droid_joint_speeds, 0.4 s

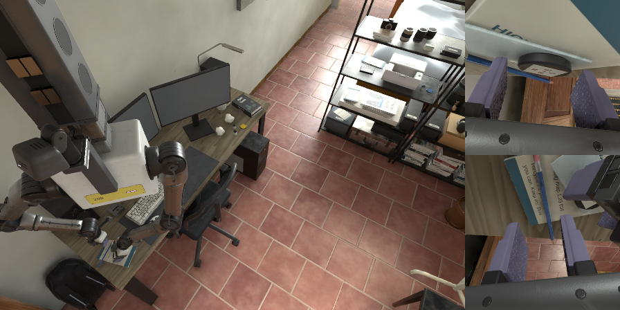R joints -15 52 -75 112 -8 -61 116, 24 -255 867, 6 -3 -100, 52 86 0, 36. L joints 11 -7 -107 55 -15 -25 42, 78 -205 790, 10 -62 -78, 99 16 0, 66. Torso joints 625. Base. Camera 690 315 2317, -58 14 -80, 25 97 -1

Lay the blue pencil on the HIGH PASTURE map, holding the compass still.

[0.00, 0.00, 0.00, 0.00, 0.00, 0.00, 0.00, 0.36, 0.00, 0.00, 0.00, 0.00, 0.00, 0.00, 0.00, 0.29, 0.000, 0.000, 0.000, 0.000]
